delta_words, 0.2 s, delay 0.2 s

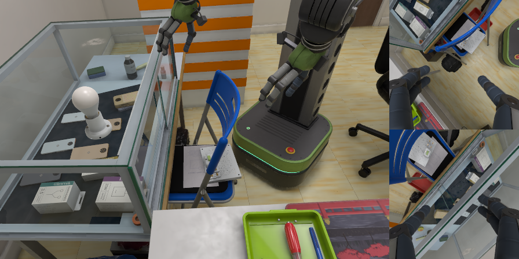R -82 368 764, -36 92 -14, -61 -35 -71, 90, tips 0 -54 146, 12 53 147, -12 53 147. L 190 390 524, -38 93 2, 73 28 63, 90, tips 0 54 146, 12 -53 147, -12 -53 147. Camera 1303, -4 69 72, 100 6 0

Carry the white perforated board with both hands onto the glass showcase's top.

R right 88 down 13 near 19 tipnear 17 ccw 2 tipleft 24 close 33t500518500i500481500m500481500 L right 1 down 6 away 26 tipnear 7 cw 11 tipleft 29 close 32t500483500i500517500m500517500
